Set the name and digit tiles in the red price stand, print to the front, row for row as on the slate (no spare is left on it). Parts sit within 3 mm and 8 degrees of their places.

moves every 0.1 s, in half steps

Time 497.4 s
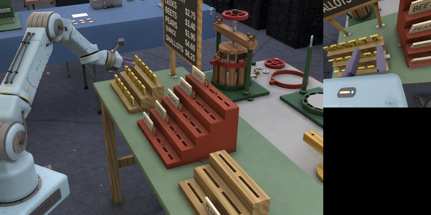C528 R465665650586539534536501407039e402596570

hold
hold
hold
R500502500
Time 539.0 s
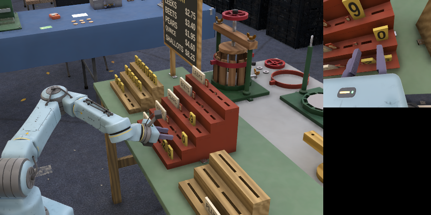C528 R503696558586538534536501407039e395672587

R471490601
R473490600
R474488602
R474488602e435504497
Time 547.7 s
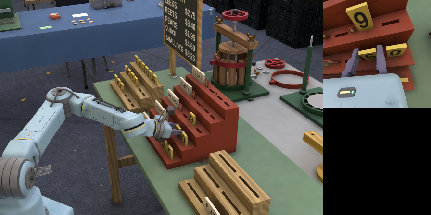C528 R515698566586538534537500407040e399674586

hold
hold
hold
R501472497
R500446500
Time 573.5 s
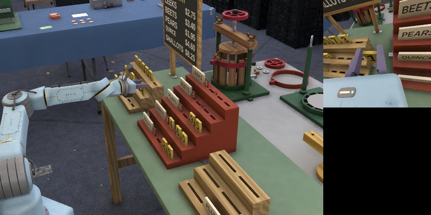C528 R479681633583517552553500415033e359676585

R555478407e539494508
R554478410e547484507
R556480411498502501500e553482507
R558482410
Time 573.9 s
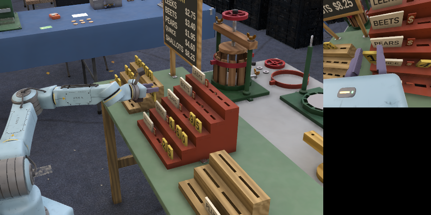C528 R492675611584518552553499415033e368674587

R566486414
R572490420
R582498430
R587504438
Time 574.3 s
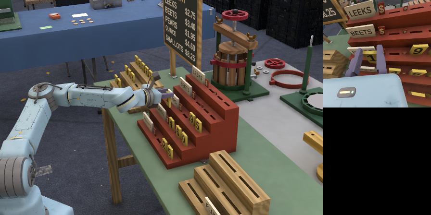C528 R508673593584518552552499415033e386669587

R578516456e590508492
R559526474
R534526488
R513518495
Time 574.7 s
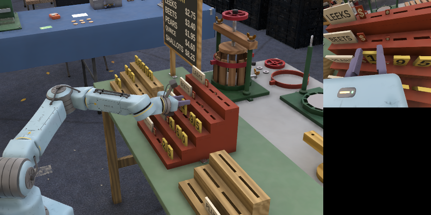C528 R520677587584518552552499415033e401672586

R500508500
R500504500
hold
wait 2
R501502502
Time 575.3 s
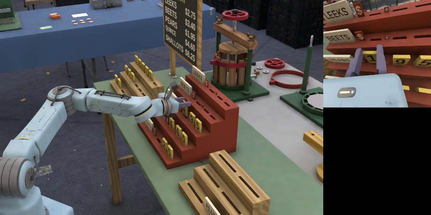C528 R521679587584518552552499415033e401672586

R503508501499498498500
R503512501
R500512500
R498510501
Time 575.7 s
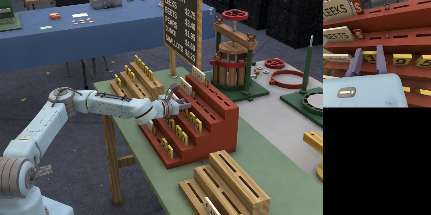C528 R521681587584517552553499415033e402674586

R500512500
R500512500
R500512500
R500508500
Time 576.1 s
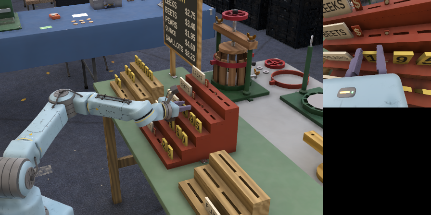C528 R521683587583517552553499415033e402676586

hold
hold
R500502500500500500510
R500502500500500500507
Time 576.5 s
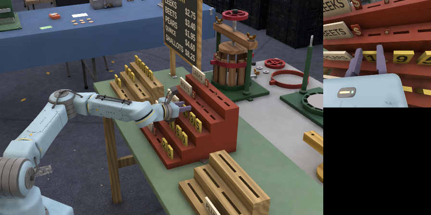C528 R521684587583517552553499415036e402676586

hold
hold
hold
hold
R502486499
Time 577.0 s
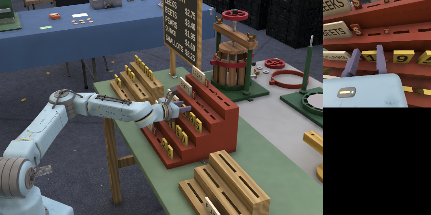C528 R521684587583517552553499415040e402676586

R502472499
R494460515
R485458537500502500500
R472470565502504499500
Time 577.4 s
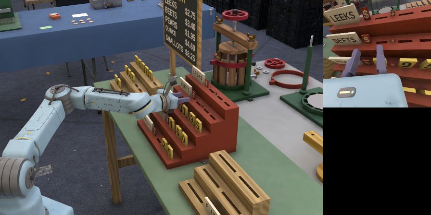C528 R520676590584517552553499415040e399671586

R464490586501506497500e440520510
R459500601501506496500e442534509
R458500599503506497500
R457498597503506497500
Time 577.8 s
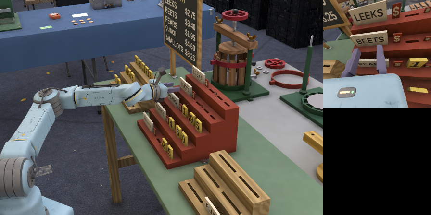C528 R511675613587514548548499413040e387676588

R457500597501506496500
R460500598501506496500
R459498597503506497500
R461500596503506497500
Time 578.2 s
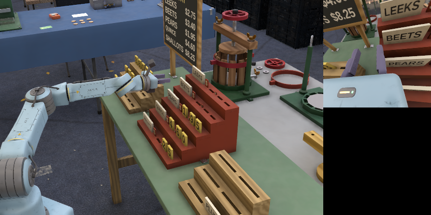C528 R502675635589511544544499410040e379674587

R461500596501506497500
R460502598501506497500
R459502597503506497500
R461506596501506497500
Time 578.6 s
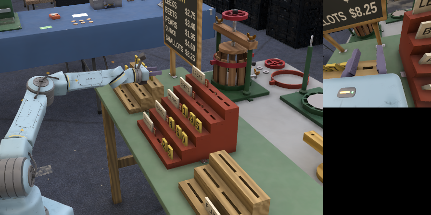C528 R493676656591509540540499408040e382662586

R464508591501506497500
R469512576
R473520564502502499500
R485520537
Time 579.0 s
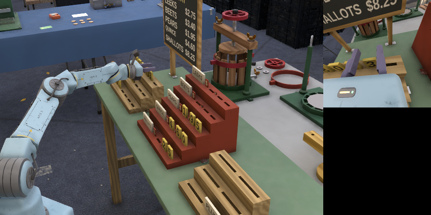C528 R486679672593507537537499407040e393663585

R496518512
R500508500
hold
hold
hold
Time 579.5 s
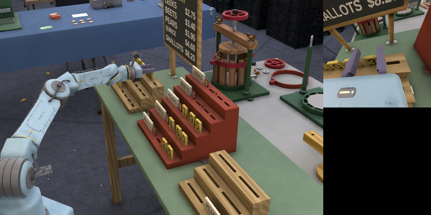C528 R486681672592507537538499407040e394666586

R501508502
R501516504501500497500
R499518504
R499512504500500500500
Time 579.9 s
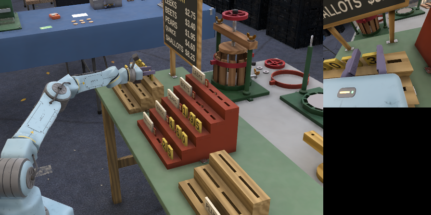C528 R486683673593506537538500407040e395668586

R499506503
hold
hold
R500500500500500500460
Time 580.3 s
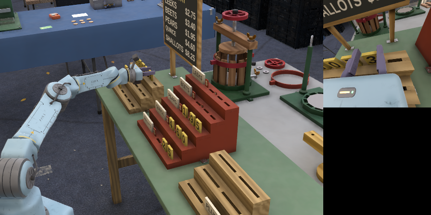C528 R486684673593506537538500407040e395669586

hold
hold
hold
hold
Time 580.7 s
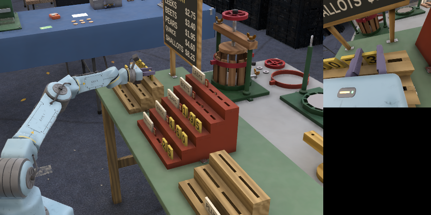C528 R486684673593506537537500407033e395669586

hold
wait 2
R500482500
R499462498
R504446488
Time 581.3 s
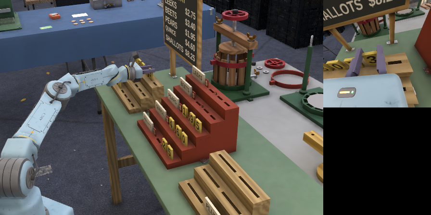C528 R486680673593506537537500407033e395667586

R510444473
R522452448
R531464424
R540476412
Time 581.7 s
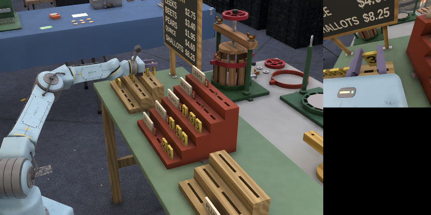C528 R490670663592507538538500407033e388656584

R543484409
R546490406
R546490406
R547488408e492556513
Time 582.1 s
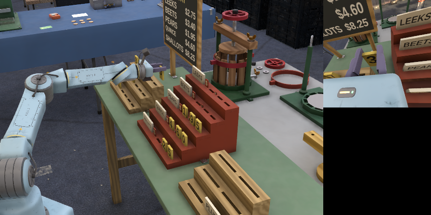C528 R500667642592507537538500407033e381661585

R547488410e508548510
R547486408e520542508
R545488410e527534505
R547488410498500501500e537522502
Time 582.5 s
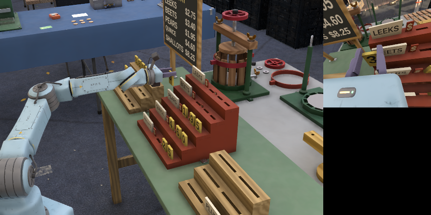C528 R510664622592507537538500407033e384670587

R549490409e542516500
R550492411
R552494412
R560498416
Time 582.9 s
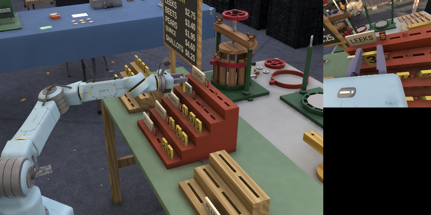C528 R521662603592507537538499407033e394673587

R565504425
R559518450
R545532478
R522530497
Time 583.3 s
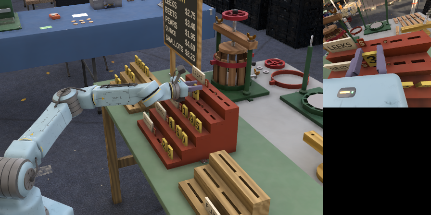C528 R534665592592507537538499407033e407675585

R506518500
R500506500
hold
hold
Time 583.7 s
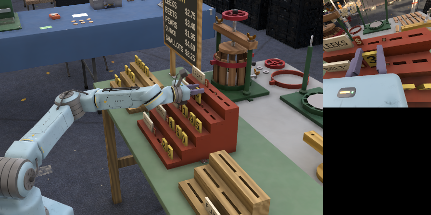C528 R535668592592507537538499407033e408677585

hold
R500502500
R503506501503502501500
R504510501
R503512501
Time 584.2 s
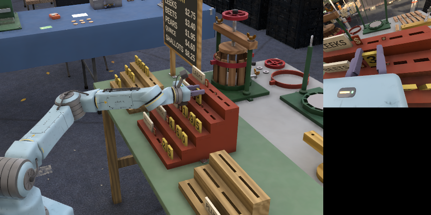C528 R535669592593507537537501407033e408678585

R502512499
R500510500
R500510500
R500512500
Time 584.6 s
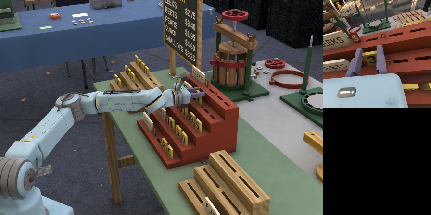C528 R535671592593507537537501407033e408680585

R500512500
R500512500
hold
hold
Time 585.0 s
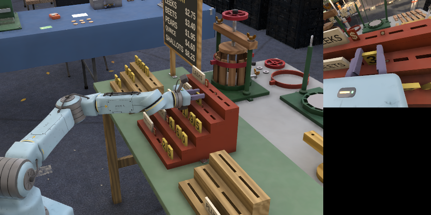C528 R535673592593507537537501407033e408681585

R500502500500500500510
R500502500500500500507
hold
hold
hold
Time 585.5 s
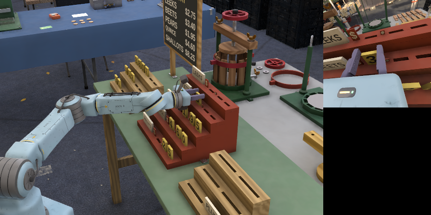C528 R535674592593507537537501407040e408682585

hold
R502486499
R499472498
R487460506e490472501
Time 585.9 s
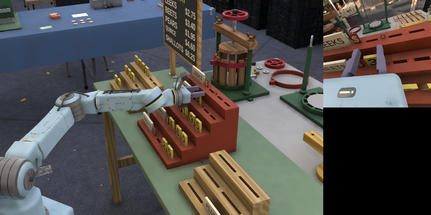C528 R535671591593507537537501407040e408679585

R470458523e472470505
R448474545500498500500e446480510
R431496564500496500500e432498513
R427510578500494500500
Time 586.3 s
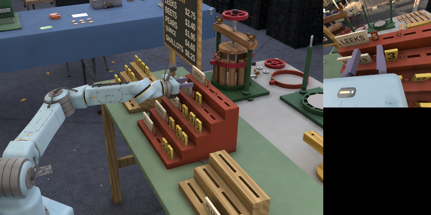C528 R523665603592507539539501408040e398675587

R433516582500494500500
R438522585498494501500
R439522587498494501500
R440520584500494500500
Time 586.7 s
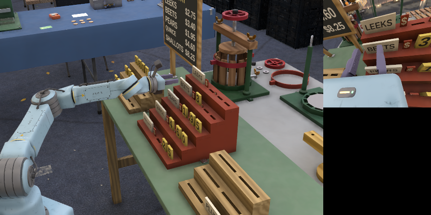C528 R509670621590508543543500410040e385677588

R441522586499494498500
R443522585499494498500
R443522585500492500500
R440522584500492500500
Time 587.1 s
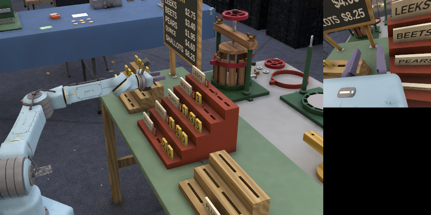C528 R498674637588507547547500412040e376678588

R442522583500494500500
R441522586500494500500
R441520586500494500500
R441522588500494500500
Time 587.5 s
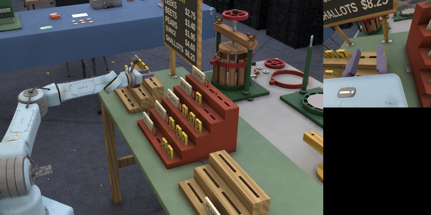C528 R483680658586507551551499414040e372675587

R441522588500494500500
R444522585500494500500
R445522587500492500500
R451522585
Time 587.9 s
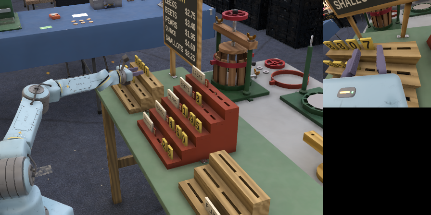C528 R472684675584507555555499416040e375671587

R454522581500496500500
R463522572500496500500
R473526558500496500500
R486522534
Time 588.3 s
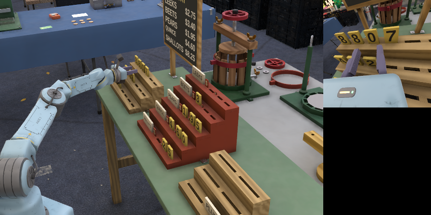C528 R463690691582507557557499418040e389675588

R494516513
R499506503501498502500
hold
hold
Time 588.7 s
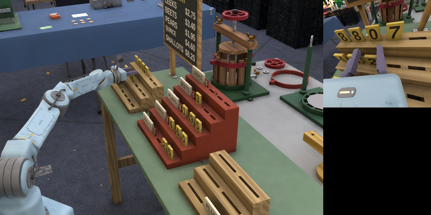C528 R463691692582507557557500418040e391678587

hold
R500508500
R500516500
R501520502
R499514503
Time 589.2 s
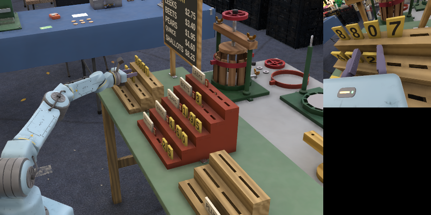C528 R463694692582507557557500418040e392680588

hold
hold
R500500500500500500460
hold
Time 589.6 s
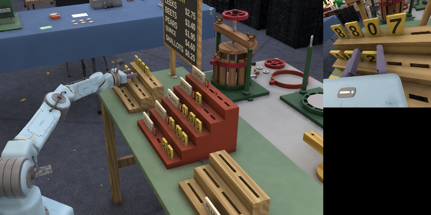C528 R463695692582507557557500418038e392680588

hold
hold
hold
hold
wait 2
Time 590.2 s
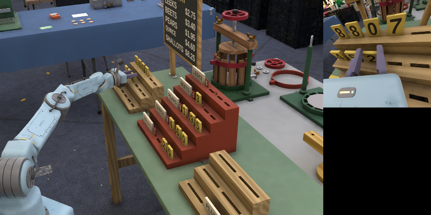C528 R463695692582507557557500418033e392680588

R500482500
R501462497
R504446488
R511444475
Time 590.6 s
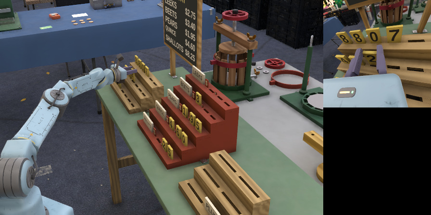C528 R463688691582507557557500418033e390675587

R519452456
R528464440
R535472431
R548472424
